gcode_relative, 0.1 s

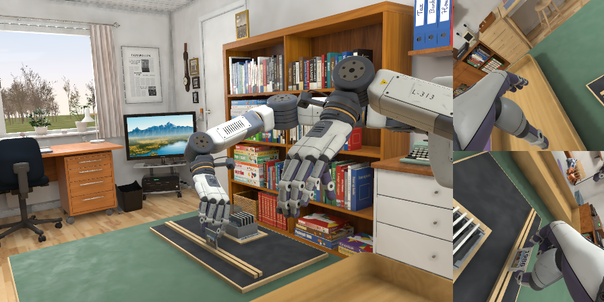R 593 -419 62, 26 0 -97, 1 100 0, 30, tips 15 15 124, 15 77 125, 6 44 70, -10 40 62, -22 39 56. L 595 -100 207, 0 0 -100, -100 0 0, 96, tips 15 12 123, 21 -106 124, 4 -106 125, -13 -107 122, -28 -104 102. Camera 1044 306 382, -57 -81 -14, -82 58 -4

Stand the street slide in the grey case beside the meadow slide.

T1 G91 G1 X-3.1 Y-0.7 Z14.5 A0.0 B0.0 C0.0 S15.3
